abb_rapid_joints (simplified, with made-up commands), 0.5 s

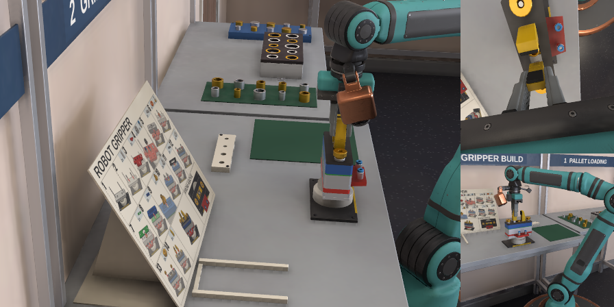R joints -24 -26 114 0 93 -57, 355 128 182, 0 -1 -100, -99 17 0, 21. Camera 729 1506 798, -9 -90 -43, -100 9 3
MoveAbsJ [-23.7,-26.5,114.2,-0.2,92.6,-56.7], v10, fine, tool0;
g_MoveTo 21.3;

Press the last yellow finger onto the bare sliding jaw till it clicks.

MoveAbsJ [-23.8,-26.7,115.4,-0.2,91.5,-56.6], v20, fine, tool0;
g_MoveTo 0.3;
